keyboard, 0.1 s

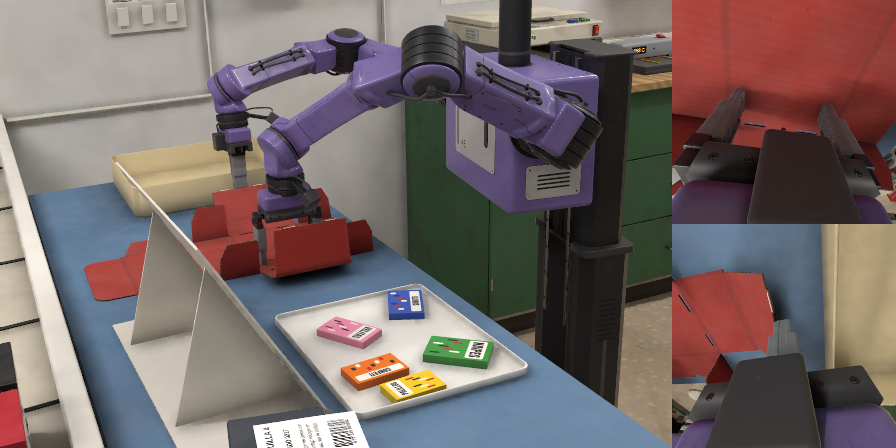R -235 542 1791, 4 99 -11, -37 11 92, 0. L -116 586 1487, -2 100 5, 92 0 39, 94. Base. Camera 1481, -2 34 94, 100 5 0

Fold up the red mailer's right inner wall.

R> a3 f10 w8 i1 j1 L> x1
